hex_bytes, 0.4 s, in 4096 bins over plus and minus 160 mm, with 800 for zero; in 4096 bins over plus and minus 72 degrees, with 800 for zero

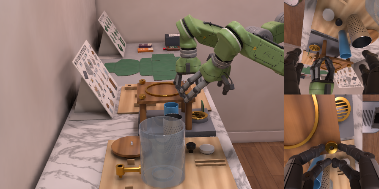R 153 524 1387, 0 100 -1, 99 0 -15, 25, tips 18 -21 147, 18 21 146, -18 7 147, -18 -8 147. L 187 455 1230, -24 82 52, -91 0 -42, 126, tips 18 74 146, 18 -74 147, -18 -74 147, -18 74 146. Base. Camera 697, -1 35 94, 100 4 0

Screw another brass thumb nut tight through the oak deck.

8017DF8017FF8018CFF768009D26F38005B66828005F4631800A0F63E800800800800800800000800800800800800800800800800800800800800800800
